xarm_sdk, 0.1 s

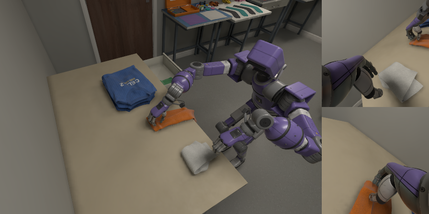R 768 -124 843, 5 0 -100, 100 0 5, 29, tips 15 25 124, 21 69 125, 4 69 125, -12 69 122. L 618 216 947, 14 -3 -99, -98 17 -14, 43, tips 15 -18 124, 21 -76 126, 4 -76 126, -13 -76 122. Base. Camera 1089 473 1697, -34 -60 -73, -88 48 2
right.set_servo_cartesian([768.5, -123.8, 843.2, 176.9, -0.3, 90.3])
right.set_gripper_position(258)
right.move_thumb(14.9, 24.9, 124.1)
right.move_index(21.1, 68.9, 124.9)
right.move_middle(3.8, 69.0, 124.9)
right.move_ring(-12.4, 69.3, 121.7)
left.set_servo_cartesian([617.6, 216.4, 947.4, -171.8, -0.1, -99.7])
left.set_gripper_position(382)
left.move_thumb(14.6, -17.9, 124.5)
left.move_index(21.2, -76.3, 125.6)
left.move_middle(3.6, -75.8, 125.6)
left.move_ring(-13.0, -76.0, 121.7)
base.move(0.0, 0.0, 0.0)

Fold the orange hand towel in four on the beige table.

right.set_servo_cartesian([767.8, -125.5, 853.3, 175.8, -0.2, 90.3])
right.set_gripper_position(343)
right.move_thumb(14.9, 18.9, 124.1)
right.move_index(21.1, 74.9, 124.9)
right.move_middle(3.8, 75.0, 124.9)
right.move_ring(-12.4, 75.3, 121.7)
left.set_gripper_position(380)
left.move_thumb(14.8, -17.8, 124.5)
left.move_index(21.2, -76.5, 125.6)
left.move_ring(-12.9, -75.2, 121.7)
base.move(-0.1, 0.1, 0.0)
